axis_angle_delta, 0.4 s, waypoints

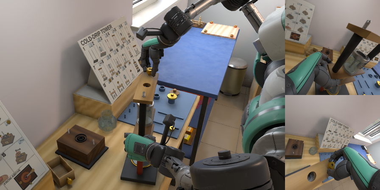R 451 -18 1159, 0 -1 -100, 79 -62 0, 23, tips 14 28 125, 24 65 126, 6 66 125, -10 43 56, -22 42 51. L 419 117 984, 21 -82 -53, -97 -24 0, 35, tips 15 -12 125, 14 -78 125, 6 -45 62, -10 -43 56, -22 -42 51. Base. Camera 186 704 1565, 31 -78 -55, -92 -40 4

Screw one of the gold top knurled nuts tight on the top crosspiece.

right position: 0.1 -0.2 0.0; rotation: 0.00 0.00 1.00 48.6; gripper: 3.0; thumb: 0.1 -0.3 0.0; index: 0.0 0.5 -0.1; middle: 0.0 0.4 0.0; ring: 0.0 -0.3 0.6; little: 0.1 -0.2 0.5
left position: 0.0 0.0 -0.1; rotation: 0.36 0.35 0.86 0.1; gripper: 1.9; thumb: 0.0 -3.3 -0.7; index: 0.6 3.3 -0.9; middle: 0.0 0.0 0.0; ring: 0.0 0.1 0.0; little: 0.0 0.0 0.0
base: 0.0 0.0 0.0
